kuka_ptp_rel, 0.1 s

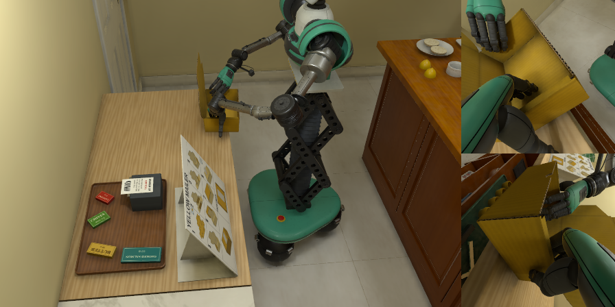R joints -4 43 -28 119 47 -33 -66, 409 -101 928, 66 4 -75, 7 99 11, 4, tips 15 39 123, 23 57 124, 4 58 125, -12 60 122, -27 56 108. L joints 52 49 -77 95 93 -55 -61, 401 120 901, 2 6 -100, 8 100 6, 96, tips 15 12 123, 21 -104 125, 4 -106 125, -13 -107 121, -28 -104 102. Torso joints 397. Base. Camera 501 1681 2126, -7 -75 -66, -100 9 0

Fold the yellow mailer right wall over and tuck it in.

R: PTP_REL {A1 -0.14, A2 -0.43, A3 -0.18, A4 -0.29, A5 -1.19, A6 0.13, A7 -0.06}
R: GRIP(0.0)
R: SET_thumb({thumb_x -1.0, thumb_y -5.0, thumb_z 3.5})
R: SET_index({index_x -0.2, index_y 3.0, index_z 1.0})
R: SET_middle({middle_x 0.1, middle_y 1.5, middle_z 0.5})
R: SET_ring({ring_x 0.1, ring_y 1.4, ring_z 0.0})
R: SET_little({little_x 0.6, little_y -0.1, little_z -1.1})
L: PTP_REL {A1 0.01, A2 -0.06, A3 0.02, A4 -0.13, A5 0.05, A6 -0.02, A7 -0.08}
